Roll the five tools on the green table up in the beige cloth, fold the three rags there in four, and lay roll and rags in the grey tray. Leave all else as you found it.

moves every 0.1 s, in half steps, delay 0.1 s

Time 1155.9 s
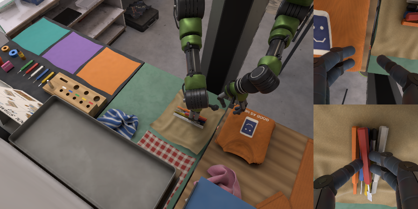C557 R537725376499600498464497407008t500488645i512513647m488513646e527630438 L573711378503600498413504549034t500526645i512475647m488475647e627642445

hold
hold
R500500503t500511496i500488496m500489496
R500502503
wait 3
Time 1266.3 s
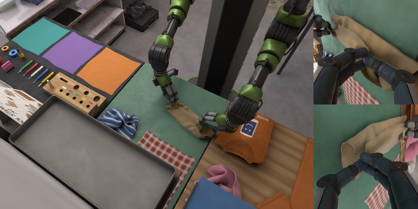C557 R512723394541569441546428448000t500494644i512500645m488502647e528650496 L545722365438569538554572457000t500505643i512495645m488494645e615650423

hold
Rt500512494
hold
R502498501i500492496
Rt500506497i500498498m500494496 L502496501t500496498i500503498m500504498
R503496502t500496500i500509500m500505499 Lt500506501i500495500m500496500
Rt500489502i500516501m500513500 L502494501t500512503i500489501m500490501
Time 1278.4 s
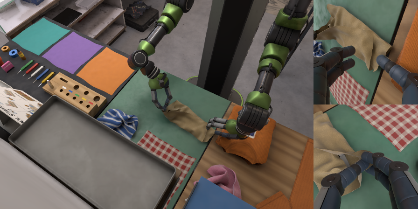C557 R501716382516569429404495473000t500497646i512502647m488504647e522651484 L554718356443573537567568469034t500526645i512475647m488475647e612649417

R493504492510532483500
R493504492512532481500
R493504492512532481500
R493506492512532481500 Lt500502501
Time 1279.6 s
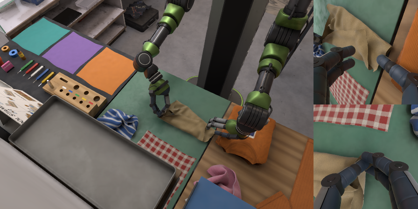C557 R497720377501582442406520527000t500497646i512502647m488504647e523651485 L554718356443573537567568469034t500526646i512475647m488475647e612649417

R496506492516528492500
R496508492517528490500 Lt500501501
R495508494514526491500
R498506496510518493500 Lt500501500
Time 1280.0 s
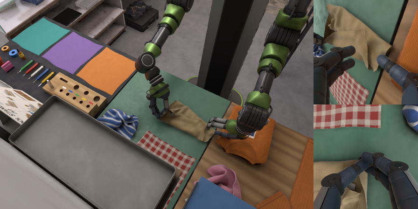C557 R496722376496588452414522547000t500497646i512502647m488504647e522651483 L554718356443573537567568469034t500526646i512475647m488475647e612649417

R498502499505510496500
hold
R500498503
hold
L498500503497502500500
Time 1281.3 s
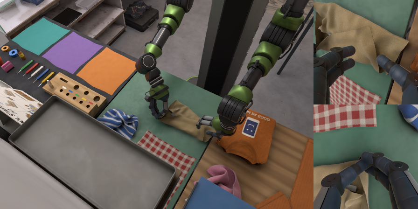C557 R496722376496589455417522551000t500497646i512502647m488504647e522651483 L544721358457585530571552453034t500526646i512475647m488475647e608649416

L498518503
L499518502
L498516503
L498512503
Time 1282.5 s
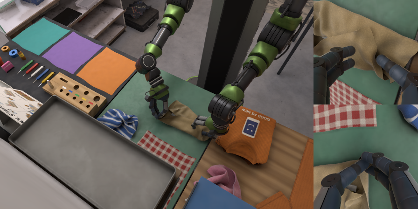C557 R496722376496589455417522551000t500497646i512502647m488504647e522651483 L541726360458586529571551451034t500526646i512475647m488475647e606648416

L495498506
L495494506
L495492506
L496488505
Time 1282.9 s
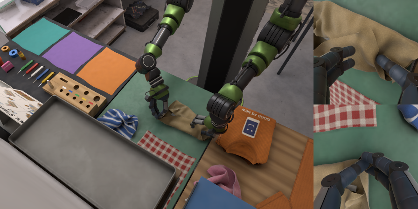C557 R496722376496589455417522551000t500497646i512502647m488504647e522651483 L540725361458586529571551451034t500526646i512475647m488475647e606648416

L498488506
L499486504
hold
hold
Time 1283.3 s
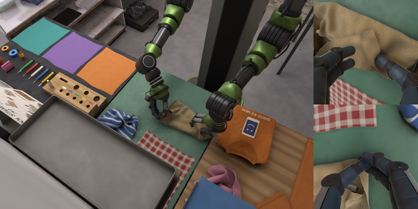C557 R496722376496589455417522551000t500497646i512502647m488504647e522651483 L539723361458586529571551451034t500526646i512475647m488475647e606649417

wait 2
L499498504
L497496508
L494494508
L494494508
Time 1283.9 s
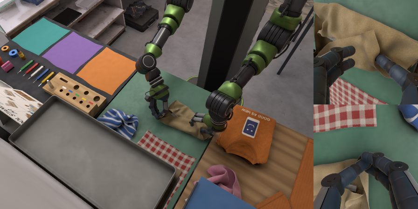C557 R496722376496589455417522551000t500497646i512502647m488504647e522651483 L539723362458586529571551451034t500526646i512475647m488475647e606649417

L494494508
L494496508
L495496506
hold
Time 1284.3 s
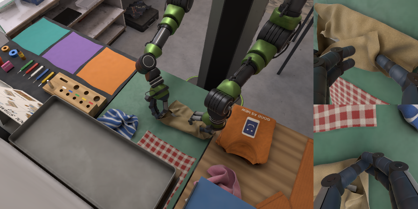C557 R496722376496589455417522551000t500497646i512502647m488504647e522651483 L537722363458586529571551451034t500526646i512475647m488475647e606649417

hold
hold
hold
L504500501t500495500i500505500m500505500
Li500506500m500506500
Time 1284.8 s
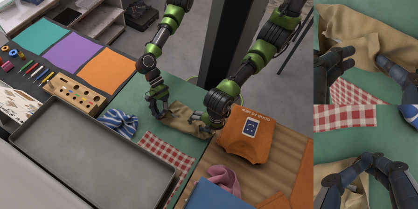C557 R496722376496589455417522551000t500497646i512502647m488504647e522651483 L537722363458586529571551451034t500526646i512475647m488475647e606649417

L506502499t500494500
Lt500494500i500506500m500506500
L504502498t500495500i500506500m500506500
Lt500494500i500506500m500506500
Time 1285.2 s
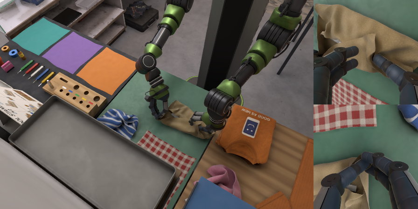C557 R496722376496589455417522551000t500497646i512502647m488504647e522651483 L538722363458586530571551451020t500519646i512482647m488482647e606649417

L504502498t500494500i500506500m500506500
Lt500494500i500506500m500506500
L506502499t500494500i500506500m500506500
Lt500494500i500506500m500506500
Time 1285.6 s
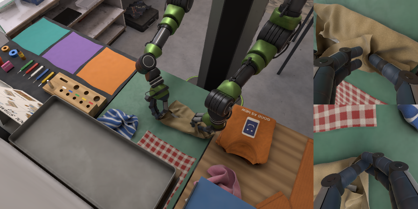C557 R496722376496589455417522551000t500497646i512502647m488504647e522651483 L538723363458586530571551451006t500512646i512489647m488489647e606649417

L506502499t500494500i500506500m500506500
Lt500494500i500506500m500506500
L506500499t500494499i500507499m500507499
L506500499t500496498i500504498m500504498
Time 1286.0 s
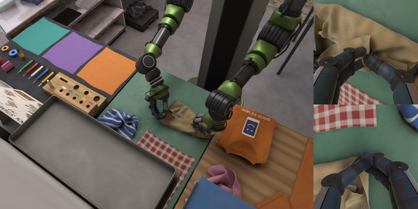C557 R496722376496589455417522551000t500497646i512502647m488504647e522651483 L539723362458586529571551451000t500508647i512493648m488493648e606649417

L506502499t500490495i500509496m500509496
Lt500485492i500513494m500513494
L503500500t500481491i500515493m500515493
Lt500482491
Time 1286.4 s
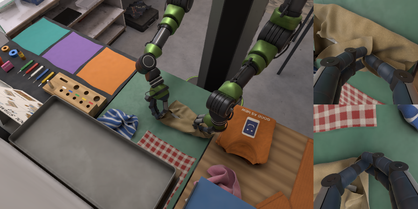C557 R496722376496589455417522551000t500497646i512502647m488504647e522651483 L539724362458586529571551451000t500507646i512494648m488495648e607649417

Li500515493
hold
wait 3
L502492497504490501500
L504486491510480500500
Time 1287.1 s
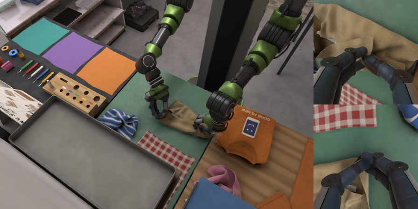C557 R496722376496589455417522551000t500497646i512502647m488504647e522651483 L539724362458586530571551452000t500507646i512494648m488495648e607649417

L505482486514470501500
L505482486514468501500
L504486485514468501500
L502486487516470502500
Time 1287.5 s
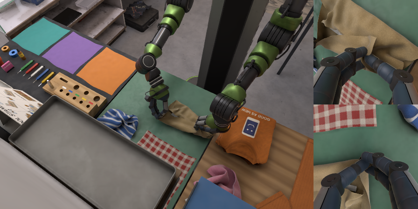C557 R496722376496589455417522551000t500497646i512502647m488504647e522651483 L540721360453583529577555468000t500507646i512494648m488495648e606648415

L500488487517468500500
L501490488517468500500
L500492487517466500500
L500494490517468500500
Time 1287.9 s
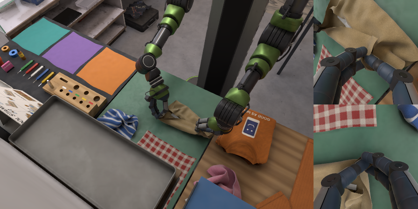C557 R496722376496589455417522551000t500497646i512502647m488504647e522651483 L540719357447580527581557489000t500507646i512494648m488495648e605648413

L500494490517466500500
L500494490517466500500
L500494490517466500500
L497496490516466502500
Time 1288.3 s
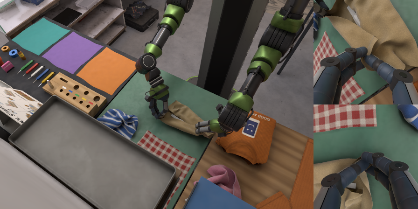C557 R496722376496589455417522551000t500497646i512502647m488504647e522651483 L540718355441577523581557515000t500507646i512494648m488495648e605647409

L497496490514468501500
L497498490514468501500
L499498494510478500500
hold
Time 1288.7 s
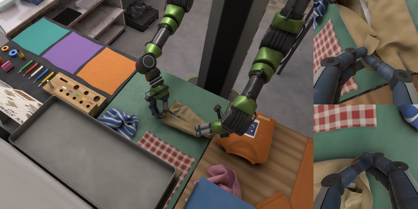C557 R496722376496589455417522551000t500497646i512502647m488504647e522651483 L539718353437575519576556534000t500507646i512494648m488495647e605646408

hold
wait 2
L500498500507488500500
R502500501500502500500 L500498497513478500500
R502500501501502498500 L499498494518468499500
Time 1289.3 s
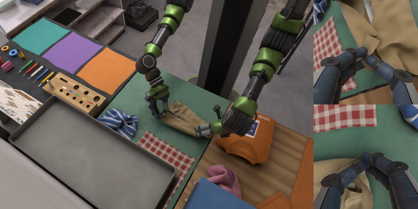C557 R496722376496589455417522551000t500497646i512502647m488504647e522651483 L539718353436575518574555539000t500507646i512494648m488495647e605646408

R502500501501504498500 L499498494518466499500
L499500494520466497500
R500498500503502500500 L499500494518466499500
R502498501503502500500 L498498493518466499500
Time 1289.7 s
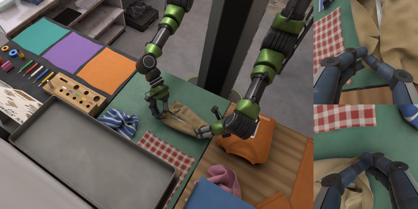C557 R496722376496589455418522553000t500497646i512502647m488504647e522651483 L538718351434574513565548559000t500507646i512495648m488495647e605646406

L499498494518466499500
R502500501501502498500 L499498494520468497500
R500500503501502498500 L498498496520468497500
R499500502501504498500 L496500495518466496500
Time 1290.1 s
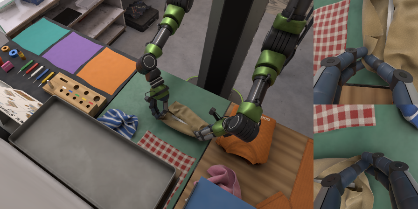C557 R496722376496590457419522554000t500497646i512502647m488504647e522651483 L538718350432573508552540576000t500507646i512495648m488495647e606646405

R499498502503504500500 L496500495518464496500
L496500495518464496500
R502498501503502500500 L498500496520464497500
R502500501503504500500 L499502494520466497500
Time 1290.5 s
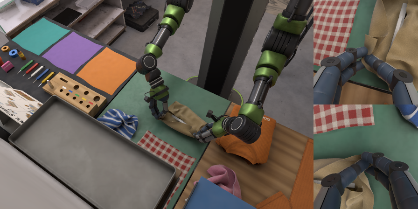C557 R496722376495591458420522556000t500497646i512502647m488504647e522651483 L537718349433574502535529589000t500506646i512495648m488495647e606646405

R500500500 L499504494520466497500
R500500500503504500500 L496504495520466497500
R500500500503502500500 L496502495520464497500
R499500502504502498500 L495502496520464497500
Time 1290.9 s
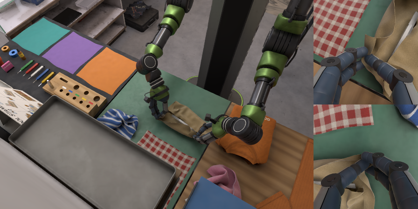C557 R496723376495591460421521558000t500497646i512502647m488504647e522651483 L536719347435576497516518597000t500506646i512495647m488495647e607646405

R499500502504502498500 L498502496518464496500
R499500502504504498500 L497504498516466495500
R500500500504504498500 L497504498518468493500
R500500500504504498500 L497502498516470492500
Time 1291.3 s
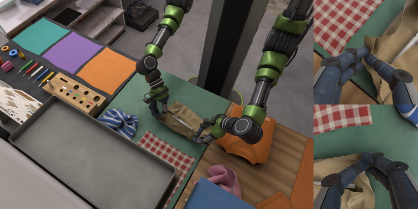C557 R496723376495592462422520559000t500497646i512502647m488504647e522651482 L536720346438578492495507600000t500506646i512495647m488495647e608646406

R500500500504504498500 L497502498517470490500
R500500500504506498500 L497502498517470490500
R500500500505506496500 L497502498517470490500
R500500500505504496500 L495502496517470490500
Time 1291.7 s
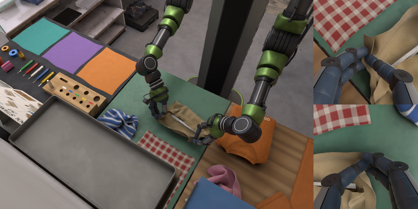C557 R495723375495593464424520562000t500497646i512502647m488504647e521651481 L535720345444582490477497597000t500506646i512495647m488495647e607646407

R500500503507504498500 L497502498517470490500
R500502503506504499500 L495502496517470490500
R500502503506504499500 L497502498517470490500
R500502500504504498500 L497502498516470492500
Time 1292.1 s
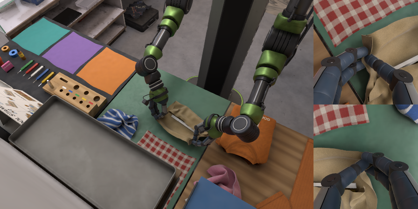C557 R495723376496595468426519564000t500497646i512502647m488504647e521651480 L535721345451586489462489592000t500506646i512495647m488495647e607646407

R500502500505504496500 L497504498517470490500
R500502500505506496500 L497504498516470489500
R500502500508508496500 L498504496515470486500
R498502499510510497500 L497506498514472485500
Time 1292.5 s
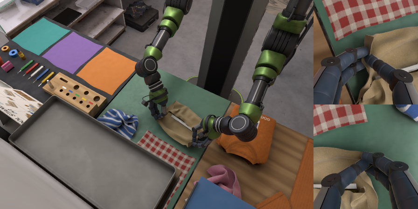C557 R495724375497596471428518567000t500497646i512502647m488504647e520651479 L534722344459591490443483580000t500506646i512495647m488495647e606646407

R498504499510510497500 L497506498515474484500
R498504499510510497500 L497508498515474484500
R500506500511510496500 L497508498515472484500
R498506499511510496500 L497508498515472484500
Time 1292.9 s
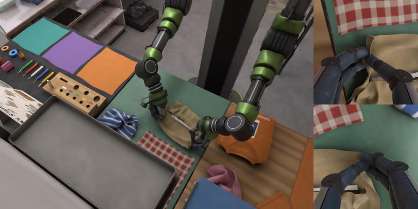C557 R495725375497597477433515572000t500497646i512502647m488504647e519650476 L534724343469595493429482568000t500506646i512495647m488495647e604646405

R498506499510510497500 L497508498514474485500
L498504499510482490500
R502502501 L500502500
R502500504501500498500
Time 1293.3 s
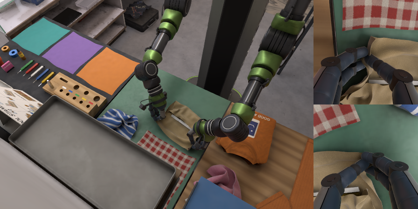C557 R495726375498598482437512577000t500497646i512502647m488504647e519650475 L533725343478597497419483556000t500506646i512495647m488495647e603645404

hold
hold
hold
R497504500506502499500 L503504500502502491500
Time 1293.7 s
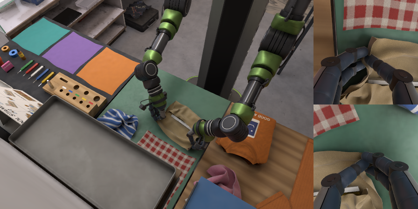C557 R495726375499598483437513576000t500497646i512502647m488503647e519650474 L533725343478597497419483556000t500506646i512495647m488495647e603645404

R496506502512504497500 L504508498504504485500
R494510501516506495500 L504510495506504479500
R494508501518506493500 L504512495506504479500
R496506502 L502506497504502485500
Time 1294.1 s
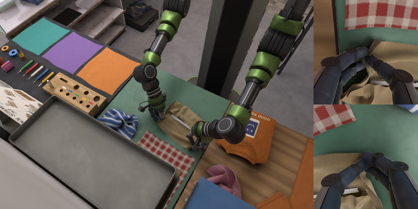C557 R494728375501600491439508579000t500497646i512502647m488503647e517650470 L534727342488599500419490557000t500506646i512495647m488495647e599642400

R499500502507502498500 L504502501502502491500
hold
hold
hold
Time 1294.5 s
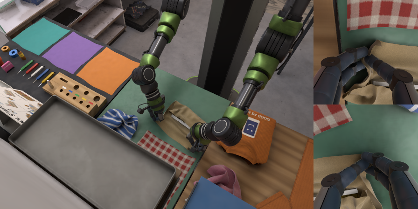C557 R494728376502600494440506580000t500497646i512502647m488503647e516649469 L534728342492600501419493558000t500506646i512495647m488496647e598642398

hold
L500500500
Ri500489494m500487494
Rt500508494i500495496m500493496 Lt500490495i500507496m500507496
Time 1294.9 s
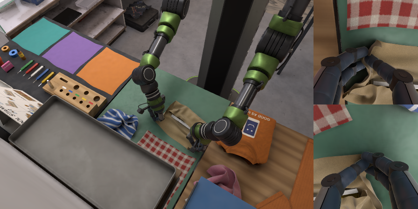C557 R494728375502600494440506580000t500497646i512502647m488503647e516649469 L534728342492600501419493558000t500506646i512495647m488496647e598642398

Rt500494498i500507499m500505499 Lt500503498i500496498m500495498
Rt500485500i500515500m500514500 Lt500512499i500488499m500488499
Rt500484501i500516501m500515500 Lt500514500i500487500m500486500
Rt500486501i500515501m500513500 Li500488501m500488501
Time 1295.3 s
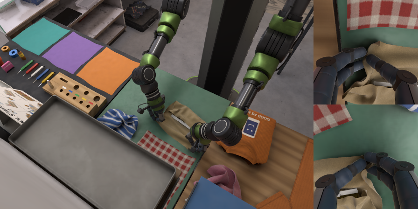C557 R494728375502600494440506580010t500486645i512512646m488513646e516649469 L534728342492600501419493558011t500515645i512487646m488487646e598642398

Rt500495500i500507500m500506500 Lt500505501i500495501m500495501
Rt500499500i500502500m500502500 Lt500501500m500499500
hold
Rm500499500 Lt500499500
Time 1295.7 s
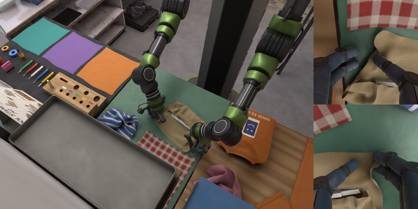C557 R494728375502600494440506580021t500480645i512519646m488519646e516649469 L534728342492600501419493558021t500520646i512482647m488482647e598642398

hold
hold
hold
hold
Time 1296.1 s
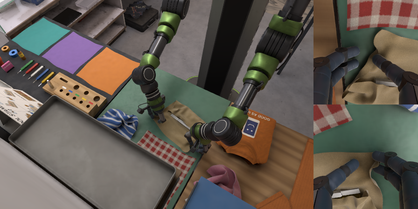C557 R494728375502600494440506580021t500481645i512518646m488518646e516649469 L534728342492600501419493558020t500519646i512482647m488482647e598642398

hold
hold
R500492503500498500500 L502490501500502500500
R500484503500494500500 L502482501500504500500
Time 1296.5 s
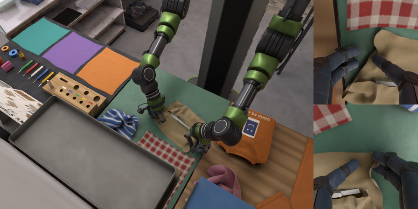C557 R494728375502600494440506580021t500481645i512518646m488518646e516649469 L534728342492600501419493558020t500519646i512482647m488482647e598642398

R500476503499492502500 L503476502499508502500
R502476504499490502500 L505476504499508502500
R502476504500490500500 L505476504500508500500
R504476505500490500500 L505476504500508500500
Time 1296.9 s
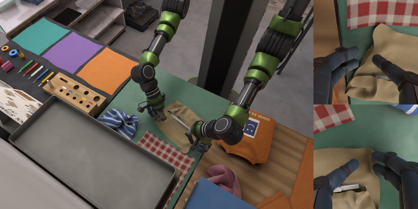C557 R494724376501600493436506576021t500481645i512518646m488518646e516649470 L535724342491600501422492562020t500519646i512482647m488482647e599642399

R508474509501490498500 L508476506501508498500
R515476516501490498500 L513478512502508497500
R528476526501490496500 L521478521502508497500
R540476533501490496500 L527478531504508495500
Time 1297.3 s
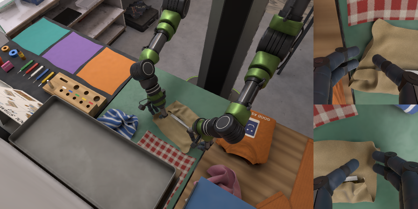C557 R496720378503600494431506572021t500481645i512518646m488518646e517650472 L537720343492600502425493565020t500519646i512482647m488482647e600643401

R551476541501490496500 L533478540504506495500
R555476544501492498500 L534478541504506495500
R542484534501494498500 L526486532
hold
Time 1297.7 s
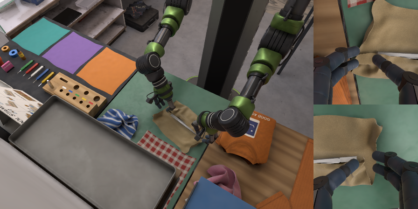C557 R504716385505600495428507569021t500481645i512518646m488518646e521651480 L542717350495600504427493568020t500519646i512482647m488482647e604646407

hold
hold
L500498500
L502498501
